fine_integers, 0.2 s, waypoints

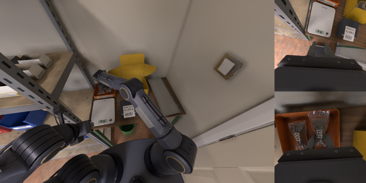R 637 135 900, 32 -4 -94, -3 -100 4, 30. L 241 190 1082, 48 -6 -87, 10 -99 12, 28. Base. Head -11 50. Camera 48 -13 1525, 62 -12 -77, -19 -98 0
63699,13487,90012,30570,-322,5111,3020,24143,18982,108189,29439,1980,7549,2766,0,0,0,-1932,8796

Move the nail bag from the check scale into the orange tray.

63701,13495,89563,30548,-280,5190,4595,24144,19003,108179,29440,1977,7568,2766,-3,0,1,-1930,8796
